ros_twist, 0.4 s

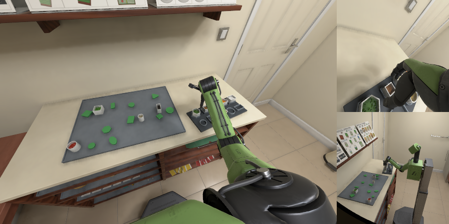R 554 -406 99, 0 -1 -100, 59 -81 0, 63, tips 15 8 124, 24 86 125, 6 86 125, -10 40 66. Base. Head -18 48. Camera 125 -25 592, 64 -21 -74, -31 -95 0

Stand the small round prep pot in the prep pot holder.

twist: {linear: {x: 0.001, y: 0.005, z: 0.000}, angular: {x: 0.01, y: 0.00, z: 0.02}}
gripper: {position: 0.063}
thumb: {thumb_x: 0.000, thumb_y: 0.000, thumb_z: 0.000}
index: {index_x: 0.000, index_y: 0.000, index_z: 0.000}
middle: {middle_x: 0.000, middle_y: 0.000, middle_z: 0.000}
ring: {ring_x: 0.000, ring_y: 0.000, ring_z: 0.000}
cmd_vel: {linear: {x: -0.039, y: -0.002}, angular: {z: 0.331}}
head: {pan: 0.00, tilt: 0.00}
